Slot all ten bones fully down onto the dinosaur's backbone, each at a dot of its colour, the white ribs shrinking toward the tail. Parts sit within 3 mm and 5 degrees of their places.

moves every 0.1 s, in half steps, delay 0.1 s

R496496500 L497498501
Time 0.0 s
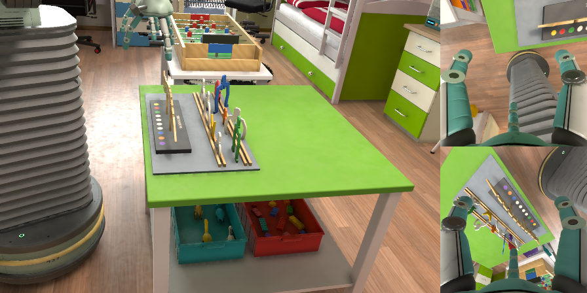C530 R465582521500600500446500584142t500418647i571541647m429541647e417497475 L441599622500600500554500416142t500582647i571459647m429459647e387531668

B500498498
B502492492
R498498499 B503483484
B504474476
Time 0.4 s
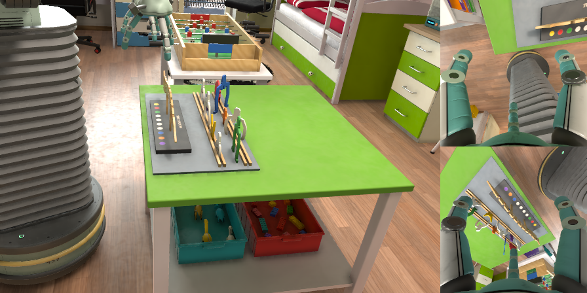C530 R464582519500600500446500584142t500418647i571541647m429541647e417497473 L442599620500600500554500416142t500582647i571459647m429459647e389531666

B506466469
B507459463
B507453457
B507448452
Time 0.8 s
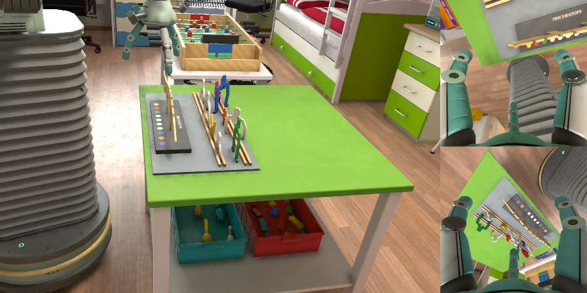C530 R469582497500600500454500589142t500418647i571541647m429541647e417497456 L455599600500600500546500411142t500582647i571459647m429459647e407532650

B508444448
B509441446
R496498498 B509439444
B508439443
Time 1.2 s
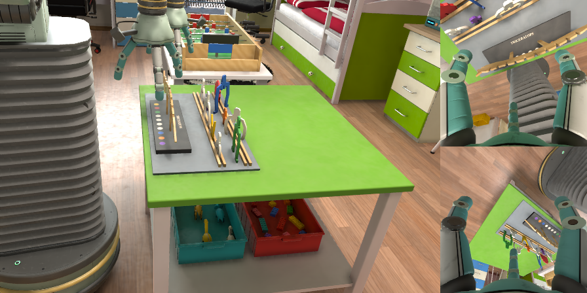C530 R471582452500600500470500595142t500418647i571541647m429541647e414497425 L476599556500600500530500404142t500582647i571459647m429459647e434531619

B508440444
B508441446
B508444448
L497496503 B508449452
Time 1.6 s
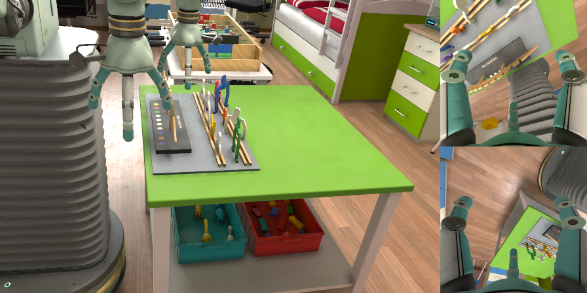C530 R466582410500600500487500599142t500418647i571541647m429541647e404497393 L488599512500600500513500401142t500582647i571459647m429459647e457531581

B507454457
B506460463
B505468470
B505476477
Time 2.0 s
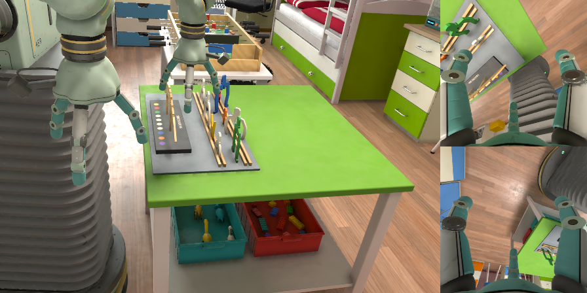C530 R459582383500600501498499600142t500418647i571541647m429541647e394497369 L492599481500600500502500400142t500582647i571459647m429459647e470531549

B503484485
B501492493
hold
hold
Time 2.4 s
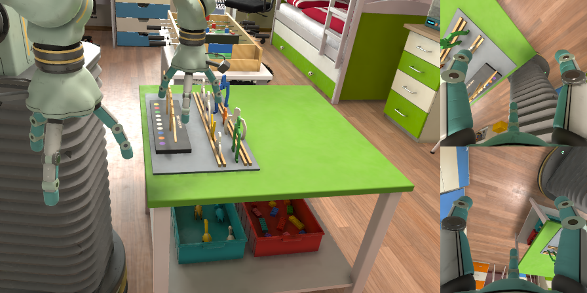C530 R454582371500600501503499600142t500418647i571541647m429541647e389497361 L492599467500600500497500400142t500582647i571459647m429459647e474531536

hold
hold
hold
hold
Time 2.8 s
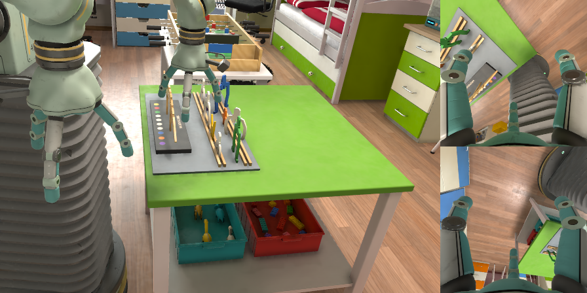C530 R454582371500600500503500600142t500418647i571541647m429541647e389497361 L492599468500600500497500400142t500582647i571459647m429459647e474531536

hold
hold
hold
hold
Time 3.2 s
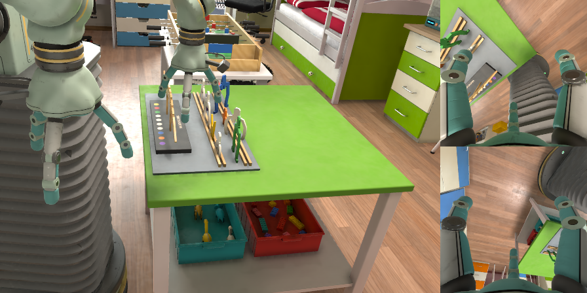C530 R454582371500600500503500600142t500418647i571541647m429541647e389497361 L492599468500600500497500400142t500582647i571459647m429459647e474531536

hold
L501500513500496500500t500498500i498501500m502501500
L504504528500492500500t500490500i491505500m509505500
L510508543500478500500t500488500i490506500m510506500
L511510552500466500500t500489500i490506500m510506500
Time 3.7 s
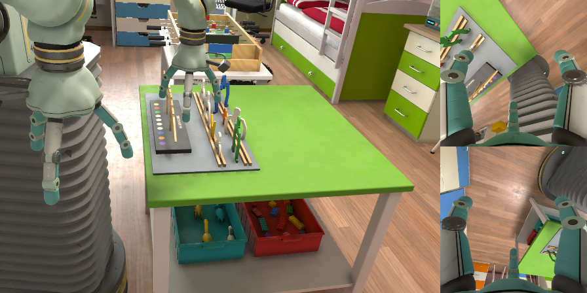C530 R454582371500600500503500600142t500418647i571541647m429541647e389497361 L492599470500600500499500400141t500578647i568461647m432461647e474532537

L513512557500458500500t500493500i491505500m509505500
L511512557500456500500t500494500i490506500m510506500
L512514555500454500500t500495500i490506500m510506500
L512514555500454500500t500494500i490505500m510505500
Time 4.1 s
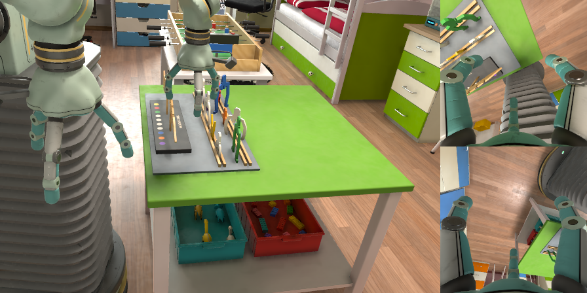C530 R454582371500600500503500600142t500418647i571541647m429541647e389497361 L495602479500600500522500402113t500566647i555468647m445468647e475533546

L514514556500454500500t500493500i490506500m510506500
L513512557500454500500t500492500i490506500m510506500
L513512557501454498500t500492500i490506500m510506500
L511514557501454498500t500491500i490506500m510506500
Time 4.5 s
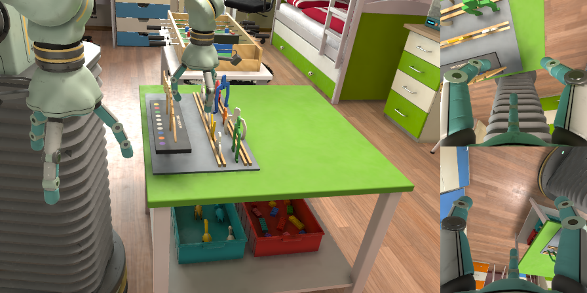C530 R454582371500600500503500600142t500418647i571541647m429541647e389497360 L498604488500600500549500413089t500558647i543475647m457475647e474536555

L512514555500454500500t500491500i490506500m510506500
L514514556500454500500t500491500i489506500m511506500
L514514556500456500500t500488500i489506500m511506500
L512514555500456500500t500488500i489506500m511506500
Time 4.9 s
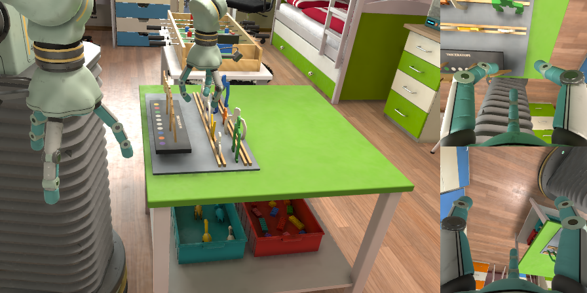C530 R454582371500600500503500600142t500418647i571541647m429541647e389497360 L500607497500600500569500428066t500548647i533481647m467481647e473539563

L512516555500454500500t500487500i490506500m510506500
L512516555500454500500t500487500i495503500m505503500
L512516555500454500500t500487499i496502499m504502499
L512516555500454500500t500495498i493504497m507504497
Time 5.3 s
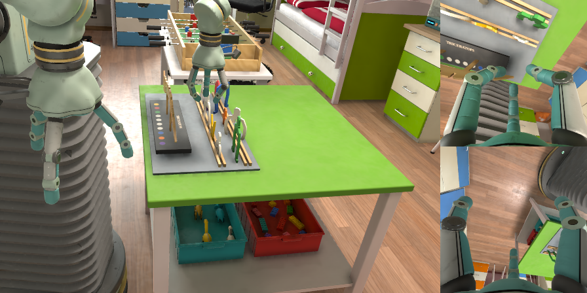C530 R454582371500600500503500600142t500418647i571541647m429541647e389497360 L503611508500600500589500453035t500531647i520489647m480489647e471542571

L512516555500454500500t500488495i482511491m518511491
L512518555501454498500t500498500i497502499m503502499
L512518555501456498500t500490497i491505495m509505495
L513520553500456500500t500502503i510494505m490494505
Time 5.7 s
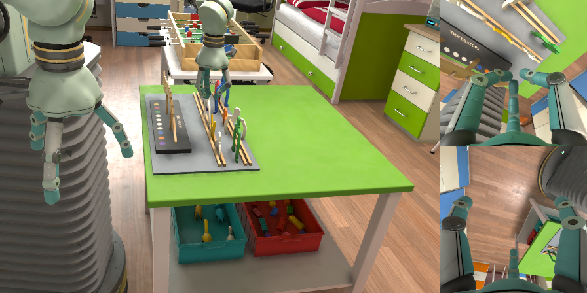C530 R454582371500600500503500600142t500418647i571541647m429541647e389497360 L505614518500600500598500481009t500519644i508495642m492495642e469545578

L513522553500454500500t500502502
L511524550500456500500
L509530545500464500500
L508538538500476500500
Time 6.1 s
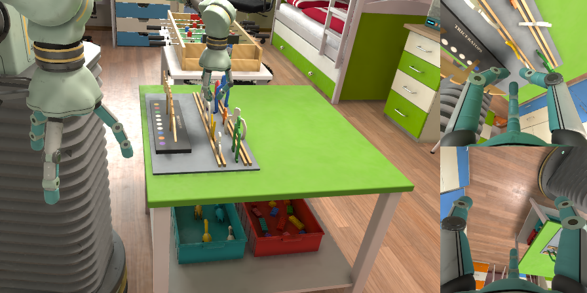C530 R454582371500600500503500600142t500418647i571541647m429541647e389497360 L508618527500600500600500509023t500520646i517490646m483490646e467549583

L505548524500486500500
L500556511
L498550504
L497540501
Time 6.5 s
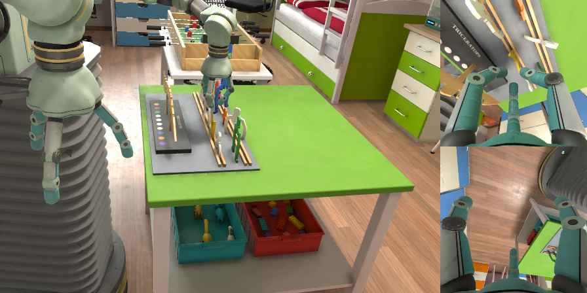C530 R454582371500600500503500600142t500418647i571541647m429541647e389497360 L509625531500600500598500520026t500521647i518490647m482490647e466554585

L499522502
L497510501
hold
hold
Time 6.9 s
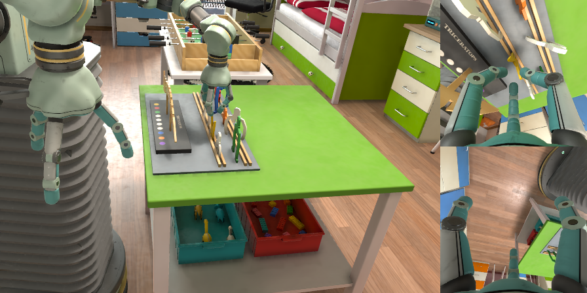C530 R454582371500600500503500600142t500418647i571541647m429541647e389497360 L509632532500600500598500520026t500521647i518490647m482490647e466558585

hold
hold
hold
L497496503
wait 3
L497504501
L497516501
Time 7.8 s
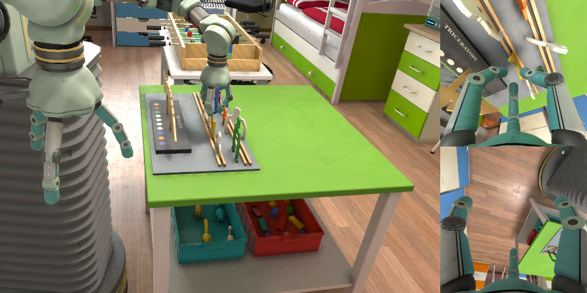C530 R454582371500600500503500600142t500418647i571541647m429541647e389497360 L509632532500600500598500520026t500521647i518490647m482490647e466558585

L497538501501502498500
L497554501
L497560501
L499554502t500496500i496502500m504502500
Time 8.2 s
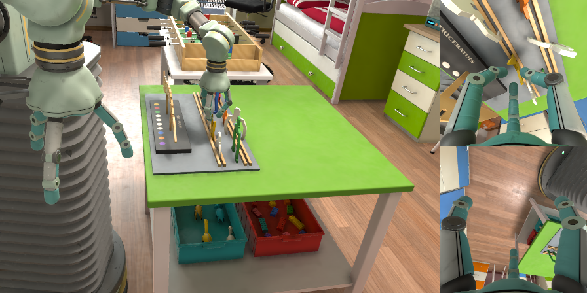C530 R454582371500600500503500600142t500418647i571541647m429541647e389497360 L509637531500600500598500520026t500521647i518490647m482490647e466561585

L499542502t500495500i495503500m505503500
L499528502t500495500
L497514501t500495500i495503500m505503500
L497504501t500495500i495503500m505503500
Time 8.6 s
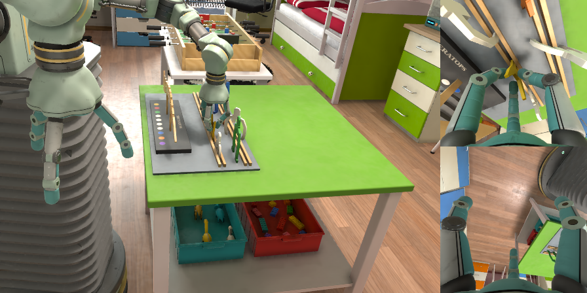C530 R454582371500600500503500600142t500418647i571541647m429541647e389497360 L509646531500600500598500519018t500517647i515491647m485491647e466566583

Lt500495500i495503500m505503500
L499496502t500500499i494503499m506503499
L499486502t500501499i494504499m501501499
L497472503t500492497i492506495m508506495
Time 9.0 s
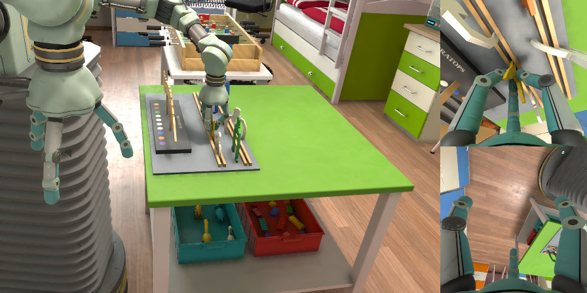C530 R454582371500600500503500600142t500418647i571541647m429541647e389497360 L509647531500600500598500519009t500513647i510494648m490494648e466567583

L492452508500504500500t500478489i480513484m521514484
L488440514500510500500t500468480i469519470m533520470
L479434524500522500500t500467477i466521464m535521464
L471438533500534500500
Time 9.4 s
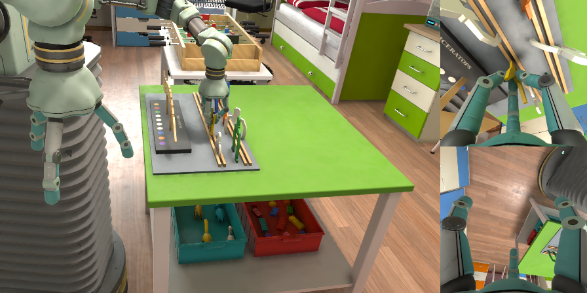C530 R454582371500600500503500600142t500418647i571541647m429541647e389497360 L508641532501600501599499517001t500511646i505495646m494495645e465563585

L465444542500542500500t500469477
L464448544500544500500
L464450545499544502500
L461452547499544502500
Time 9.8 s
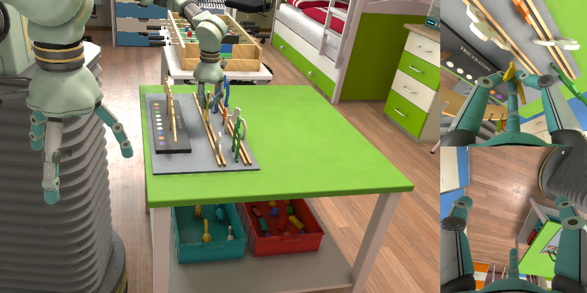C530 R454582371500600500503500600142t500418647i571541647m429541647e389497360 L503630539501600500600499494000t500510646i505495646m495495645e461555593

L460454548499544502500
L458456548500544500500
L458458549500544500500
L458460549500544500500
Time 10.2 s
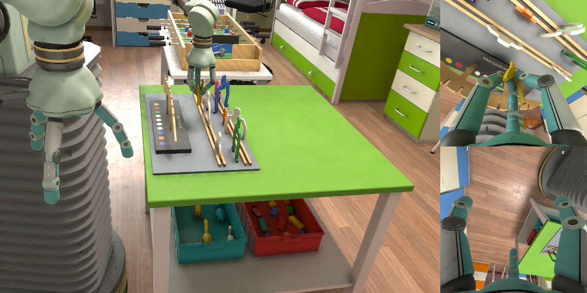C530 R454582371500600500503500600142t500418647i571541647m429541647e389497360 L496622547501600500594499467000t500510646i505495646m495495645e454549602

L457464551500544500500
L456466553500546500500
L456468553500546500500
L456470553499544502500
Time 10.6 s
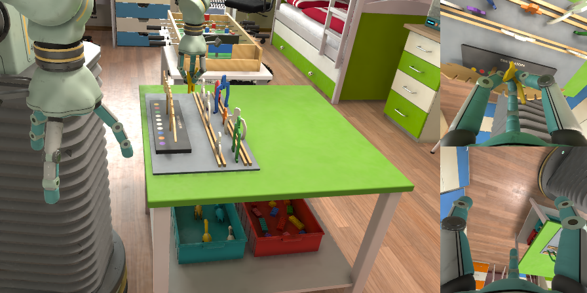C530 R454582371500600500503500600142t500418647i571541647m429541647e389497360 L489616556501600500582499442000t500510646i505495646m495495645e445544611

L453474554501544503500
L453476556502544501500
L453480556500544500500
L452484558500544500500
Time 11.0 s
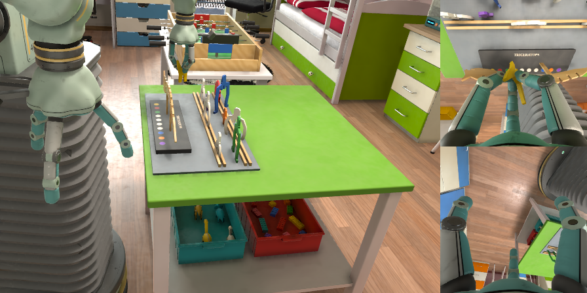C530 R454582371500600500503500600142t500418647i571541647m429541647e389497360 L481611566500600500563500422000t500510646i505495646m495495645e434542618

L452492558500544500500
L452498558500546500500
L451506555500544500500
L453512554500540500500
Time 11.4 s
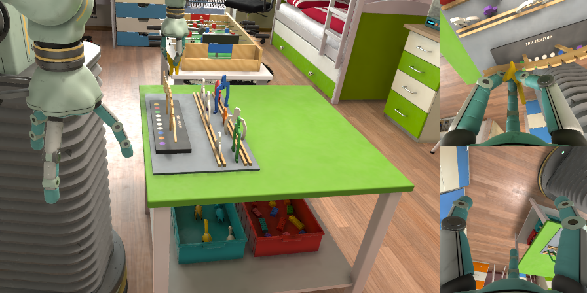C530 R454582372500600500503500600142t500418647i571541647m429541647e389497360 L472610576501600499539499408000t500510646i505495646m495495645e421543625

L462516545502530501500
L471514533
L484508517
L493502506500502500500
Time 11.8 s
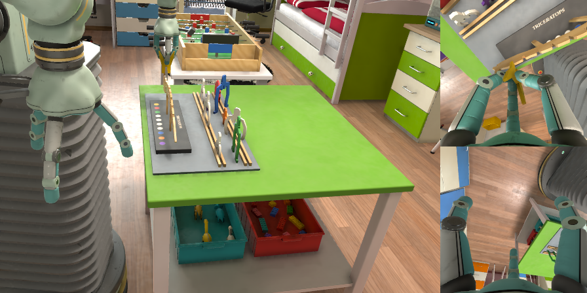C530 R454582372500600500503500600142t500418647i571541647m429541647e389497360 L465613585500600500520500402000t500510646i505495646m495495645e411546629

hold
L498498499
hold
L497500501
L497510501
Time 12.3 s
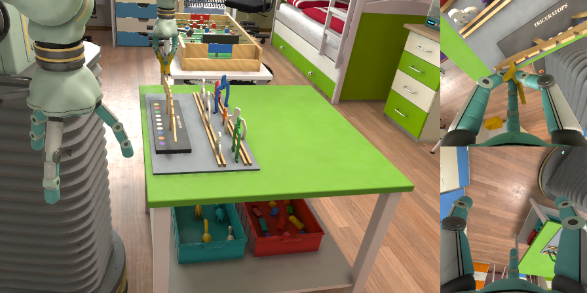C530 R454582372500600500503500600142t500418647i571541647m429541647e389497360 L465613585500600500519500402000t500510646i505495646m495495645e410547629

L500522500
L500534500499498497500
L500542500
L497542501
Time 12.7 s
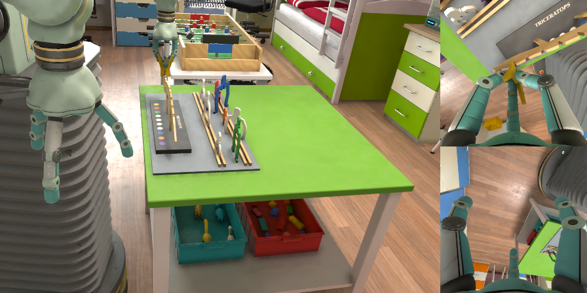C530 R454582372500600500503500600142t500418647i571541647m429541647e389497360 L465617585500600499519499402000t500510646i505495646m495495645e410548629

L497540501499500497500
L497534501t500470478
L497530501
L499520502
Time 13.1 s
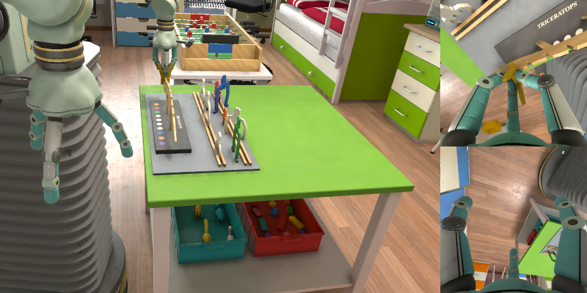C530 R454582371500600500503500600142t500418647i571541647m429541647e389497360 L465624585502600499520498402000t500510646i505495645m495495645e410550629

hold
hold
hold
L498504504t500477485i473518475m527518475
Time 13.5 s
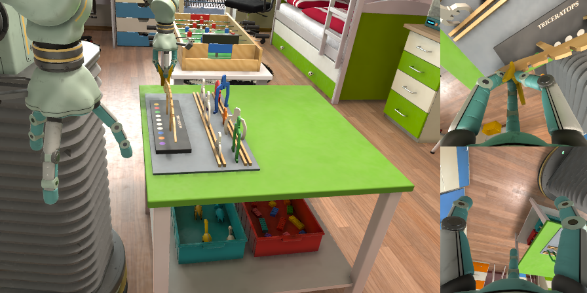C530 R454582371500600500503500600142t500418647i571541647m429541647e389497360 L465625585502600498520498402000t500509645i505494645m495494645e411550629

L498500504t500492496i490507494m510507494
L498498506t500501500i501500500m499500500
Lt500502500i501499500m499499500
L497488503502500501500t500503500i502499500m498499500
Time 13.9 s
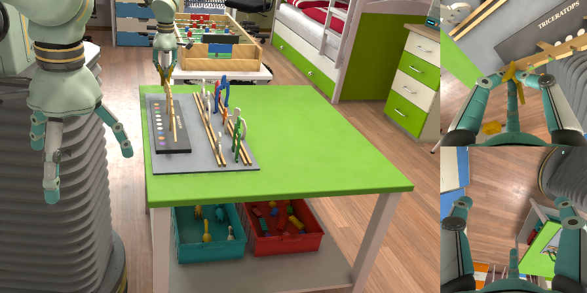C530 R454582371500600500503500600142t500418647i571541647m429541647e390497360 L465625586502600499520498402004t500512646i506493646m494493646e410550629

L497474501501500503500t500501501i498505501m502504501
L498464499501500503500t500501500i497505500
L498464499501500503500i498503500
L498474499t500493497i491506494m508506494
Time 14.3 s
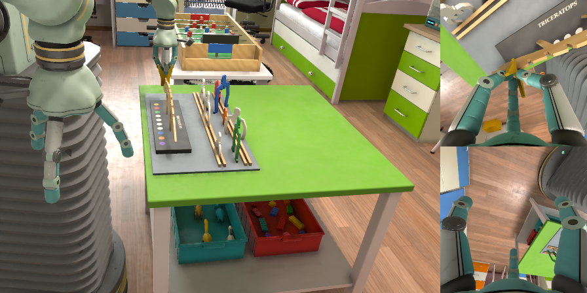C530 R454582372500600500503500600142t500418647i571541647m429541647e389497360 L465622586501600499520499402005t500514647i507495648m493495648e410550629

L498486499t500481490i476514481m523513481
Lt500499501i497501500m503501500
L498498499t500499502i498499501
L498506499
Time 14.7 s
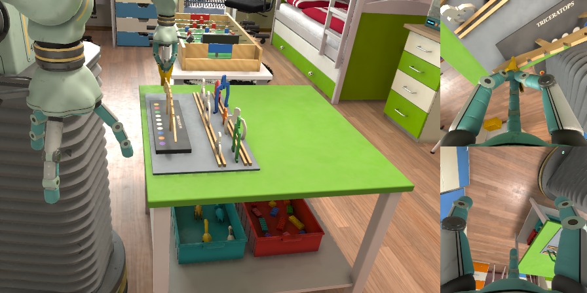C530 R454582372500600500503500600142t500418647i571541647m429541647e389497360 L465619586500600499520499402000t500510646i506498647m494498647e410549629

L497514501t500496500
L497524501t500494499m503501498
L498528499t500498499i495503497m504503497
L498528499t500497498i492505496m507505496
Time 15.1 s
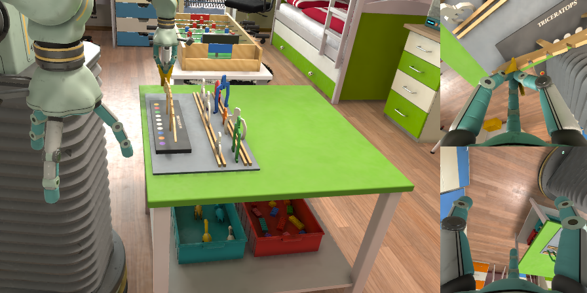C530 R454582372500600500503500600142t500418647i571541647m429541647e389497360 L465621586500600500520500402000t500508647i507496648m494496648e411549629

L498526499t500486491i478513484m521513484
L497520501t500475483i466520469m534520469
Lt500470478i461523458m539523458
Li461524458m539524458
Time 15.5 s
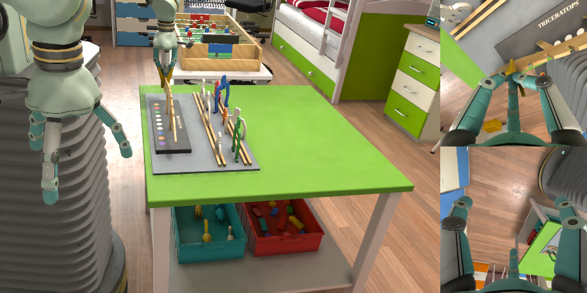C530 R454582371500600500503500600142t500418647i571541647m429541647e389497360 L465624585501600499520499402000t500506645i505496647m495496647e411550629

Lt500472479
hold
Li462524459m538524459
L496508505t500480486i471519472m530519472e503492497
L496500505t500497497i491507491m509507491e503492499
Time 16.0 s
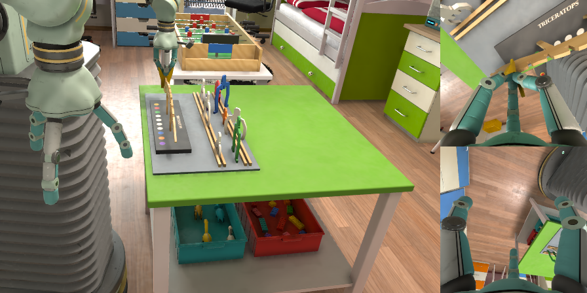C530 R454582371500600500503500600142t500418647i571541647m429541647e390497360 L465624585501600499520499402000t500506644i504496647m495496647e411550629

L497498503t500509502i507497499m493497499
Lt500510502i509495500m491495500
hold
L496496498t500507502
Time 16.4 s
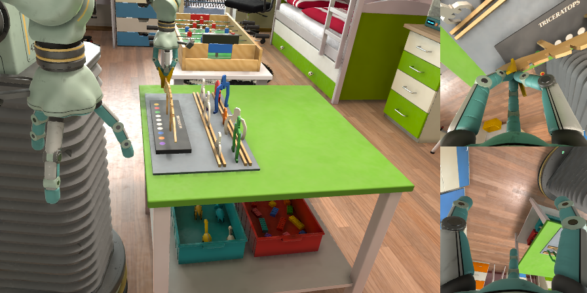C530 R454582372500600500503500600142t500418647i571541647m429541647e389497360 L465624586500600499520499402005t500511645i509494646m491494646e411549629

L498484499t500502500i502499500m498499500
L498468499
L499450502t500499500
L503442503500498500500
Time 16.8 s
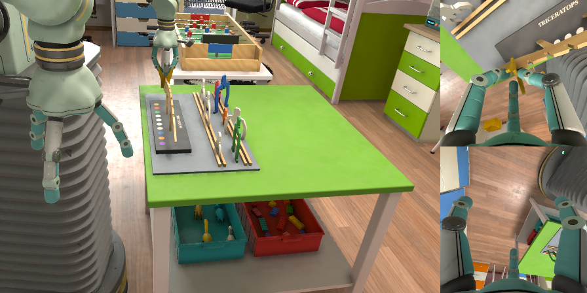C530 R454582372500600500503500600142t500418647i571541647m429541647e389497360 L465622586500600499520499402017t500517646i514492647m486492646e411549629

L517450511500486500500
L534468518500474500500
L544486525500462500500
L549496527502456501500
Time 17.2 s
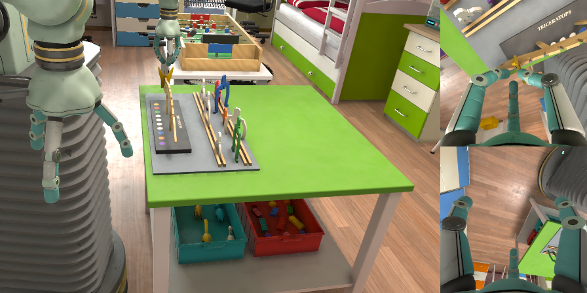C530 R454582372500600500503500600142t500418647i571541647m429541647e389497360 L468613587500600499527499404016t500516647i514492647m486492646e411547629

L549502529502454501500
L549504527500454500500
L549506529501452498500
L547508528501452498500
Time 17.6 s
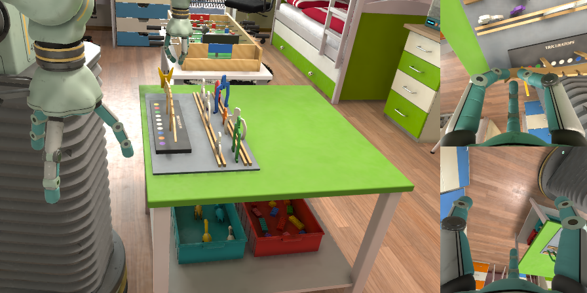C530 R454582372500600500503500600142t500418647i571541647m429541647e389497360 L477614592500600500552500415016t500516647i514492647m486492646e416546627

L547510528501452498500
L548512526500454500500
L549512527500454500500
L549512527500452500500e538496481
